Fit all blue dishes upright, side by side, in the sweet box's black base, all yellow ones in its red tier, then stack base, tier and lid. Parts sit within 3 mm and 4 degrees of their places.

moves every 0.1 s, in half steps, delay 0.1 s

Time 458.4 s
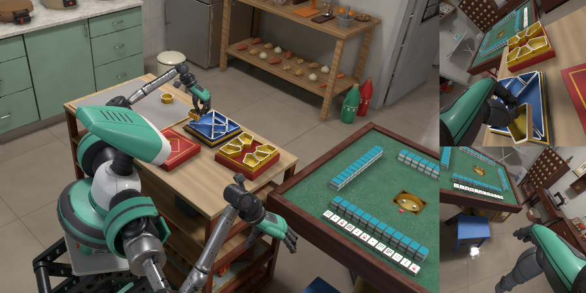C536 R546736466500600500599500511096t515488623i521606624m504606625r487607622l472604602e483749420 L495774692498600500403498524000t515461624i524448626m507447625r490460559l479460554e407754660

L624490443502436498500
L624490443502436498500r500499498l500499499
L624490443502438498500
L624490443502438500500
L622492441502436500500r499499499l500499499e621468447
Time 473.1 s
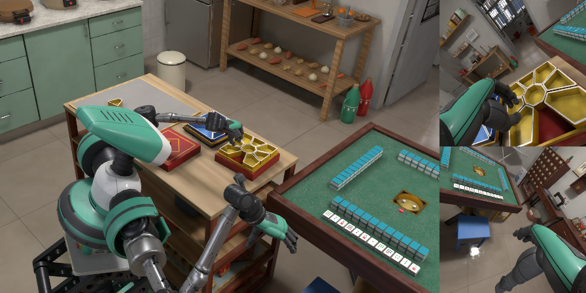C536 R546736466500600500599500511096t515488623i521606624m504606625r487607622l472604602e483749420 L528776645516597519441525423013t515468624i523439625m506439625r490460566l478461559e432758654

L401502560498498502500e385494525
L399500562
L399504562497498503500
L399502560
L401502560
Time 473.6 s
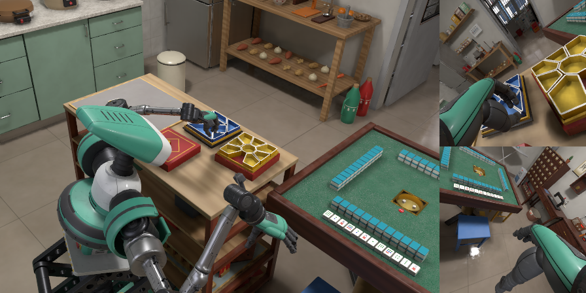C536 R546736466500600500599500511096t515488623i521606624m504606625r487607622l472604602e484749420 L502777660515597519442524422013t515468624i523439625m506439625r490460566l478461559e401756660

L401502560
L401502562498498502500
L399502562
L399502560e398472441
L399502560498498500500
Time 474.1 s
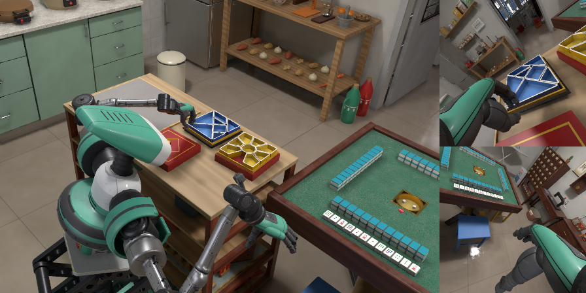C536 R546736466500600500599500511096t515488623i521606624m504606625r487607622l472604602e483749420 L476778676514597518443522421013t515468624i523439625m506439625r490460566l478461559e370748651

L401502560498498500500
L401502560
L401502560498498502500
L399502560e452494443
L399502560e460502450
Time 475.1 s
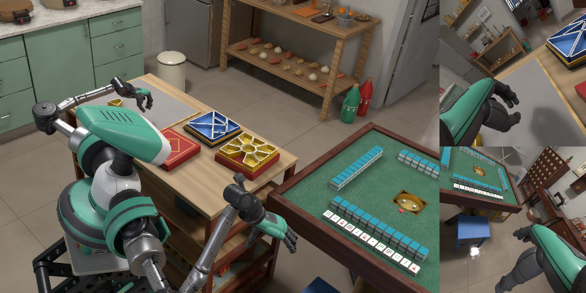C536 R546736466500600500599500511096t515488623i521606624m504606625r487607622l472604602e483749420 L425779707512598516444520419013t515468624i523439625m506439625r490460566l478461559e342743623

L401502560e495516495
L401502560e498518500
L401504560500498502500
L406506556498498502500
L412510553
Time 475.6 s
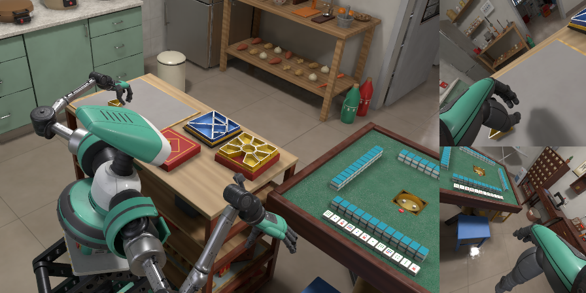C536 R546736466500600500599500511096t515488623i521606624m504606625r487607622l472604602e483749420 L399779722511598515445519419013t515468624i523439625m506439625r490460566l478461559e341748622

L428518543
L446526533500498502500
L471520517
hold
hold
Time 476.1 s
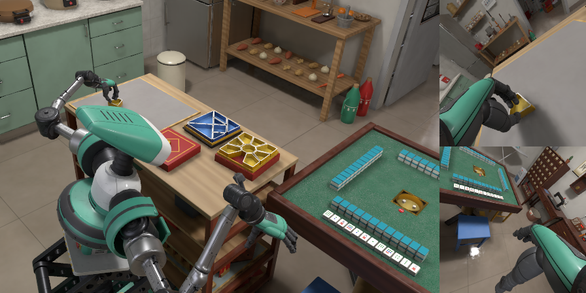C536 R546736466500600500599500511096t515488623i521606624m504606625r487607622l472604602e483749420 L382784732510599514446517418013t515468624i523439625m506439625r490460566l478461559e343751626

hold
hold
hold
L500498502
hold
hold
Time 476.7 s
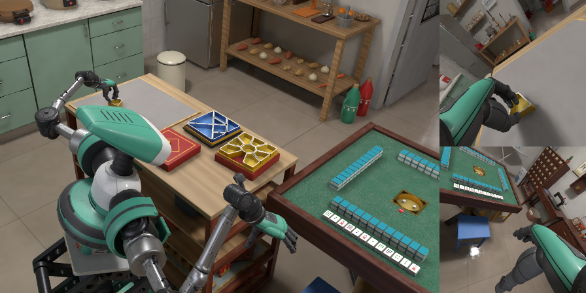C536 R546736466500600500599500511096t515488623i521606624m504606625r487607622l472604602e483749420 L382784733509599514446517418013t515468624i523439625m506439625r490460566l478461559e343751626

hold
L500510498
L501520496
L502530498
L502534500
L500524500
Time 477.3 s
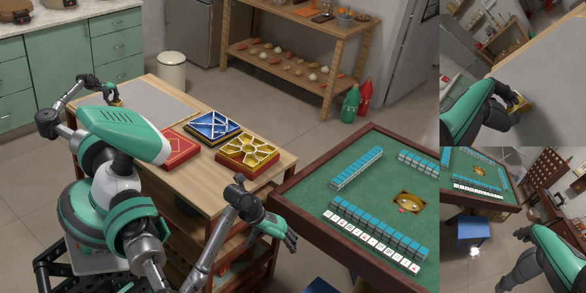C536 R546736466500600500599500511096t515488623i521606624m504606625r487607622l472604602e483749420 L382788732509599514446517418013t515468624i523439625m506439625r490460566l478461559e343752626

hold
hold
Lt500499500m500502500
Lt500496500i500503500m500505500
Li500503501
Lm500505500
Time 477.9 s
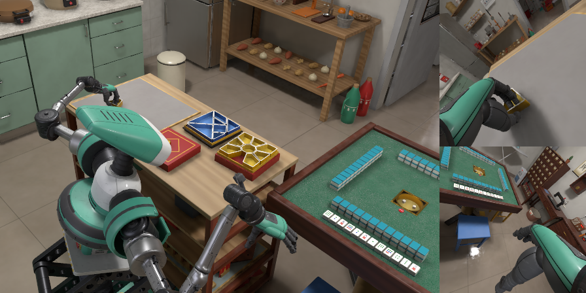C536 R546736466500600500599500511096t515488623i521606624m504606625r487607622l472604602e483749420 L382791732510599514446517418009t515466624i523441625m506442625r490460566l478461559e343753625

Lt500497500i500504500m500505500
Lt500497501i500506500m500505500
Li500506500m500505500
Lt501500500m500501500
Lt501494497i499502498m500503498r500500499
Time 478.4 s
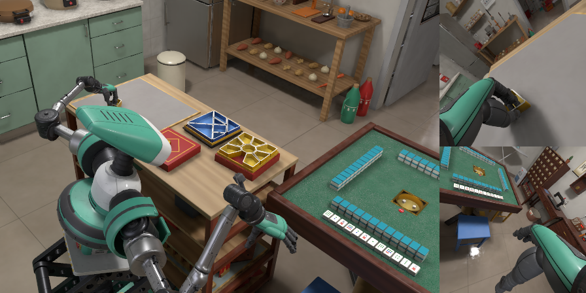C536 R546736466500600500599500511096t515488623i521606624m504606625r487607622l472604602e483749420 L382790732510598514446517418001t515463625i524447626m506447626r490460566l478461559e343753625

Lt501488495i499503497m500505496r500500497l501500498
L500496500t502484494i499505497m499507496
L500472500r500500497l501499497
L503446497r500500497
L524432486l500500498
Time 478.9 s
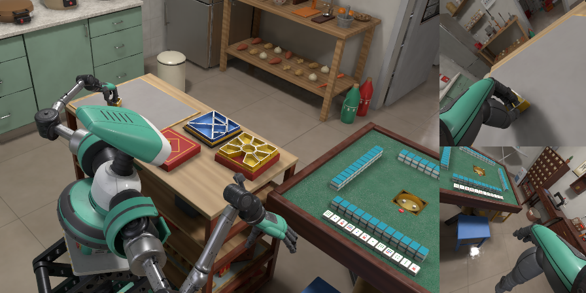C536 R546736466500600500599500511096t515488623i521606624m504606625r487607622l472604602e483749420 L382787732510599514446517418000t515461624i524447625m506448625r491460563l479460556e343752625

L549432472t501487495r500500497l500500498
L573450459502502500500
L587470449r500500497l500499498
L594484445500502500500e496486491
L596490445500502500500r499499498l500499498
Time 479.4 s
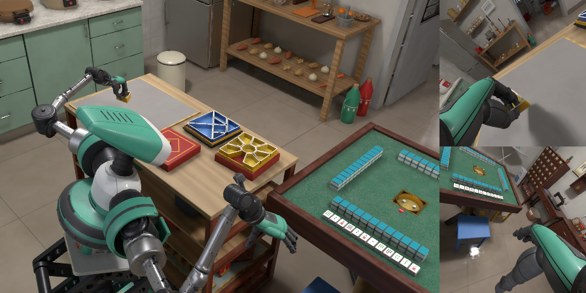C536 R546736466500600500599500511096t515488623i521606624m504606625r487607622l472604602e483749420 L399775723509598515445518418000t515461623i524447625m506448625r491460559l479459553e342746623

L596494445
L596494443500504498500
L595494441r500499499l500499499
L595494441
L595494441500502500500e518494525
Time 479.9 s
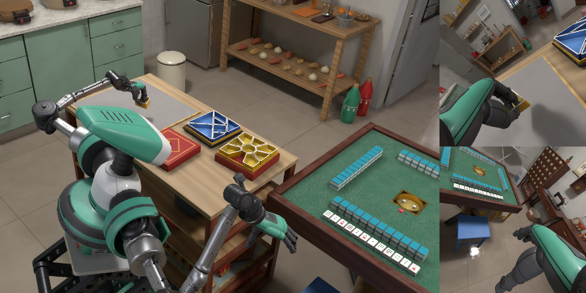C536 R546736466500600500599500511096t515488623i521606624m504606625r487607622l472604602e483749420 L424773708510598515444518419000t515461623i524447625m506448625r490459557l478458552e343742624

L595494439r500498499e522500532
L595494439500504500500
L592492438
L590494436500502498500
L592494436500502498500
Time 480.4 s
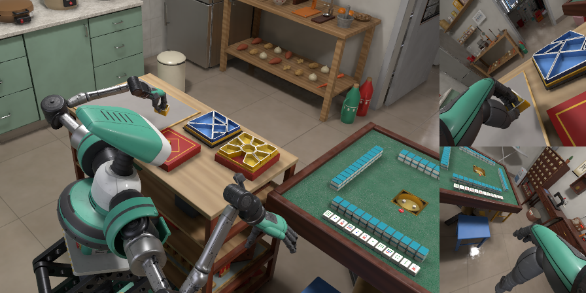C536 R546736466500600500599500511096t515488623i521606624m504606625r487607622l472604602e483749420 L448772692510598515442518421000t515461623i524447625m506448625r490457556l478458551e349741632

L591494434
L590494434500504500500
L589494432
L589496430
L588496428500502500500
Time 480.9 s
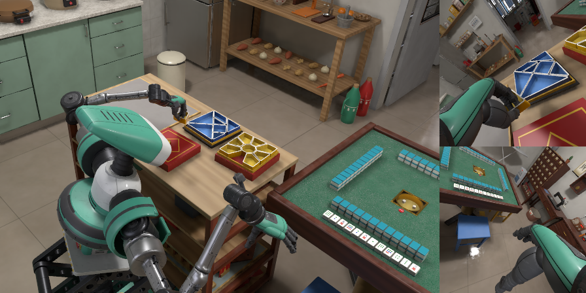C536 R546736466500600500599500511096t515488623i521606624m504606625r487607622l472604602e483749420 L471771675511598515440518422000t515461623i524447625m506448625r490457556l478458551e364744647

L586494427
L584494427500502500500
L583496425500504500500e627538526
L583494425e627530516
L583494423502502500500e628522503
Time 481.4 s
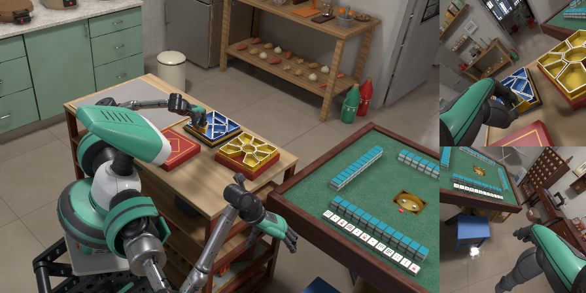C536 R546736466500600500599500511096t515488623i521606624m504606625r487607622l472604602e483749420 L493770656511598514439518423000t515461623i524447625m506448625r490457556l478458551e394756659

L582496422t500487495e626520494
L582492422502502500500e619510483
L581496422e615506474
L579496424500504500500e607500465
L577502425e596498462
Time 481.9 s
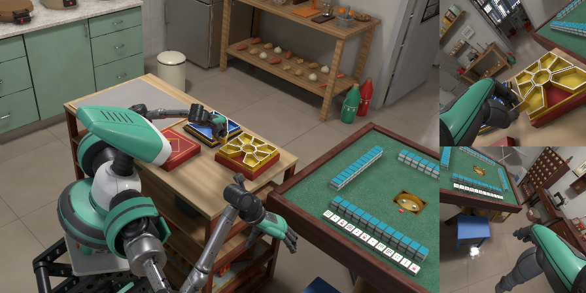C536 R546736466500600500599500511096t515488623i521606624m504606625r487607622l472604602e484749420 L515768637511598515438519424000t515461623i524447625m506448625r490457556l478458551e426759656

L570508430
L555522446502502498500
L537532463
L518526481
hold
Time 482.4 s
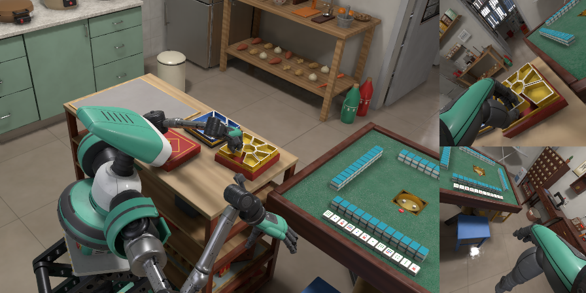C536 R546736466500600500599500511096t515488623i521606624m504606625r487607622l472604602e484750420 L529773623512598515437519425000t515461623i524447625m506448625r490457556l478458551e445760648

hold
hold
hold
L500510502500504502500
L501520504500508502500
L499524504502508502500
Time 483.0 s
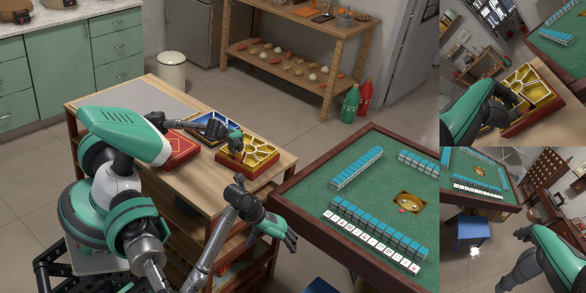C536 R546736466500600500599500511096t515488623i521606624m504606625r487607622l472604602e484750420 L530775622512598515436519426000t515461623i524447625m506448625r490457556l478458551e445761647

L499522504
L506516509
L514512515
L511510514
L503512505
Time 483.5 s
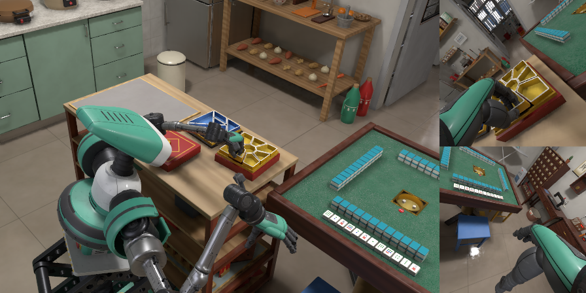C536 R546736466500600500599500511096t515488623i521606624m504606625r487607622l472604602e484750420 L531780625512598516433519428000t515461623i524447625m506448625r490457556l478458551e443764648

L500514500
L500514498
L498514498
L497514497
hold
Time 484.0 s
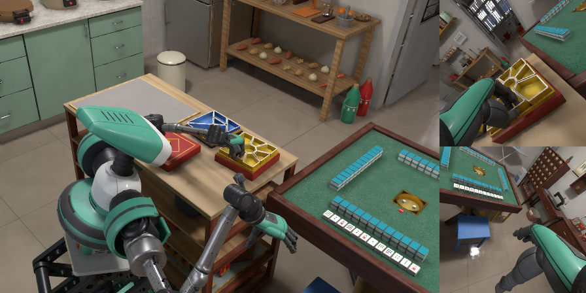C536 R546736466500600500599500511096t515488623i521606624m504606625r487607622l472604602e484750420 L532783625512598516433519428000t515461623i524447625m506448625r490457556l478458551e443765648

hold
L500500500i498506498m500508496
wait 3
Lt500494498i499503499m500504498
Lt500499500i501500500m499500500
Lt500501500i500499500m500499500
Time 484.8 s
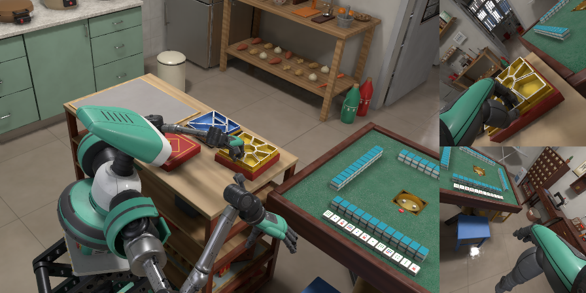C536 R546736466500600500599500511096t515488623i521606624m504606625r487607622l472604602e484750420 L531785625512598516433519428000t515461624i523447625m507448625r490457556l478458551e442766648

Lt500501500i500498500m500498500
Lt500502500i500498500m500498500
Lt500503500i500497500m500497500
Lt500505500i500495500m500493500r500500503l501502502
Li500495500m500494500r500501504l500501503
Lt500502500r500503505l501502505
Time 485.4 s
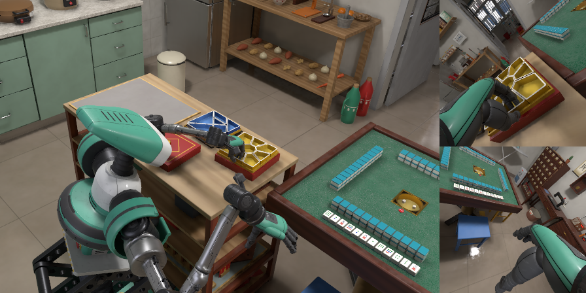C536 R546736466500600500599500511096t515488623i521606624m504606625r487607622l472604602e484750420 L531785625512598516433520428010t515466624i524441625m506441625r490457557l479459552e442766648

Lr500502505l500501503
R510502510501504506500 L500480500498498500500t500505500i500494500m500495500r500500504
R531506528504512516500 L500448498t500511501i500489500m500489500r500499503l500500502e512472497
R552512546508518527500 L510420490493494504500t500516501i500485500m500485500r500500502e531456485
R565516559512524534500 L521406477479486509500t500518500i500483500m500483500r500500502e555446465
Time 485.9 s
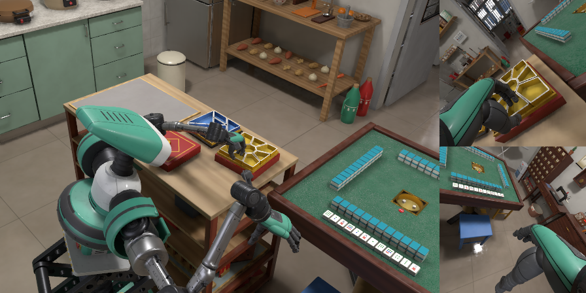C536 R550737470493600502600507506096t515488623i521606624m504606625r487607622l472604602e488748422 L531778625512598515434519427028t515474624i524432625m506432625r490459564l478460557e444764648

R573518567515528538500 L534412461466478512500t500514500i500487500m500487500l500500502e567432452
R577520575519530539500 L542434449458472514500r500501501e564420446
R576522579521530538500e571476576 L547456446454468513500r500501501e551422445
R570522580523530538500e559476577 L547470446451468509500l501501501e537434448
R564518582527530535500e548474573 L545478447449468503500e532448452
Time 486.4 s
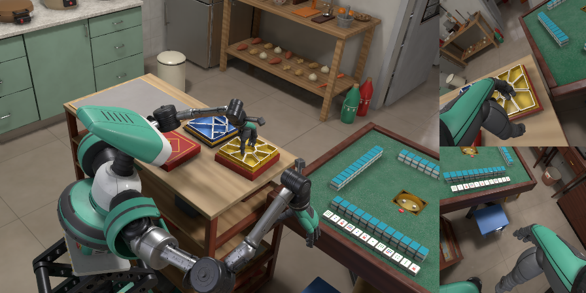C536 R568742489462590523590542486096t515488623i521606624m504606625r487607622l472604602e508741440 L541761612501598482452485414059t514491625i524416625m506416625r490460566l478460559e458746636

R558522583528532534500e541482573 L543484447449466501500e529472454
R553520586530532532500e537490570 L543486447449466500500e529490456
R549522589532532532500 L543488445450468497500e523492464
R544522593535532529500 L543488445451468493500e510488479
R538522594537532526500 L543488445450466489500e504498491
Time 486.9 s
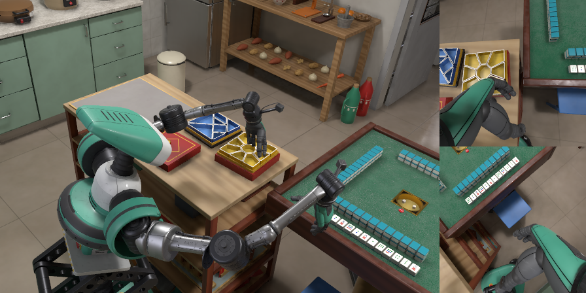C536 R581747513448564557566572479096t515488623i521606624m504606625r487607622l472604602e519737459 L553757596511581442478445419060t514491625i524416625m506416625r490460566l479461560e466739625

R532524593536530524500 L540490444450466487500
R529524592536530523500 L540490444451468483500
R525530581533526519500 L540492444454468480500
R519536565528522514500 L539496446456470479500
R512530542520516508500 L533504449463472480500
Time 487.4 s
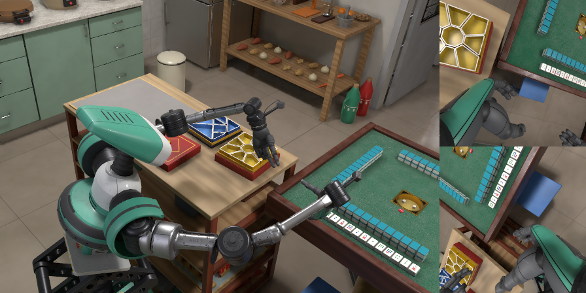C536 R589753537456532584545589489096t515488623i521606624m504606625r487607622l472604602e524743470 L566753581541547422489418444060t514491625i524416625m506416625r490460566l479461560e467743624

R504514518 L527514457469476480500
R500502502 L518514469478484485500
L508508488
hold
hold
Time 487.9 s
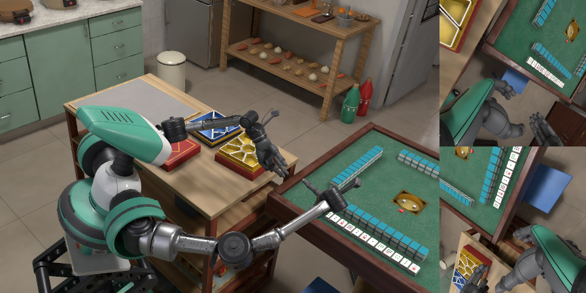C536 R590756541460526588542590493096t515488623i521606624m504606625r487607622l472604602e524748469 L571755573557526422486409460060t514491625i524416625m506416625r490460566l479461560e467753626

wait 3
R498496498 L498500498
hold
L498498498
R500500500
hold
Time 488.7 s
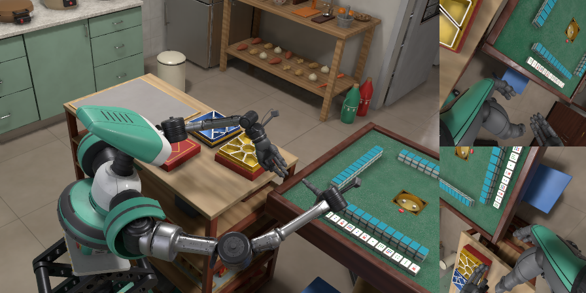C536 R590755541460526588542590493096t515488623i521606624m504606625r487607622l472604602e524748469 L571755573556526422486409460060t514491625i524416625m506416625r490460566l479461560e467753626

hold
B500505509
B499515525
B498527542
B497536556
B497541565
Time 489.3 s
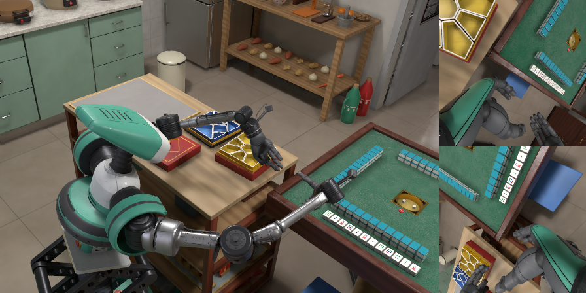C536 R587756556454525585542591496096t515488623i521606624m504606625r487607622l472604602e524748481 L566755587561526426489410459060t514491625i524416625m506416625r490460566l479461560e458753634

B496542569
B496540566
B497536558
B498528545
L503500495 B499517528
